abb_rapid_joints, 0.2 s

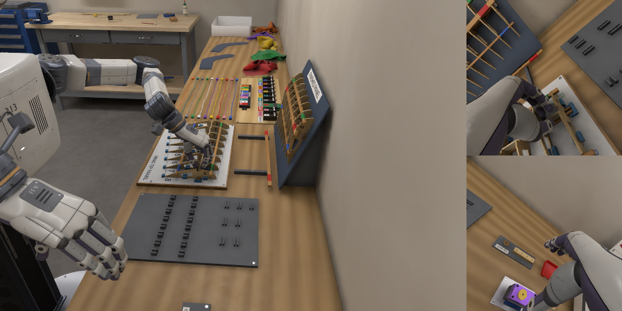R joints 79 88 -50 120 -96 84 -148, 450 -396 263, 0 -1 -100, 100 0 0, 96, tips 15 -12 123, 21 106 124, 4 106 125, -13 107 122, -28 104 102. L joints 71 53 -83 123 38 -75 73, 522 172 43, 5 -1 -100, -100 4 -5, 9, tips 15 -35 125, 24 -59 125, 6 -59 125, -10 -40 63, -22 -40 57. Torso joints 668. Base. Camera 691 -707 646, -6 84 -54, 100 7 1
T_ROB_R: MoveAbsJ [79.1,87.6,-49.9,120.5,-95.9,84.2,-147.7], vmax, fine, tool0;
T_ROB_R: g_MoveTo 96.0;
T_ROB_R: Set_thumb [14.9,-12.0,123.1];
T_ROB_R: Set_index [21.1,105.6,124.2];
T_ROB_R: Set_middle [3.9,106.3,125.3];
T_ROB_R: Set_ring [-12.5,106.7,121.6];
T_ROB_R: Set_little [-28.1,104.4,102.2];
T_ROB_L: MoveAbsJ [70.7,53.2,-82.7,123.4,38.1,-74.9,72.8], vmax, fine, tool0;
T_ROB_L: g_MoveTo 9.2;
T_ROB_L: Set_thumb [14.8,-34.6,124.5];
T_ROB_L: Set_index [23.5,-58.7,125.0];
T_ROB_L: Set_middle [5.9,-58.9,125.0];
T_ROB_L: Set_ring [-10.0,-40.5,63.5];
T_ROB_L: Set_little [-21.7,-39.5,57.1];
Set_torso [667.7];
Set_base [0.0,0.0,0.0];

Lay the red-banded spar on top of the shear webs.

T_ROB_L: MoveAbsJ [73.6,53.5,-80.3,123.2,42.6,-76.9,70.5], vmax, fine, tool0;
T_ROB_L: Set_thumb [14.8,-34.9,124.6];
T_ROB_L: Set_index [23.4,-57.9,125.0];
T_ROB_L: Set_middle [5.9,-58.5,124.9];
T_ROB_L: Set_ring [-10.0,-40.7,64.8];
T_ROB_L: Set_little [-21.5,-39.5,58.1];
Set_base [0.0,0.2,0.0];
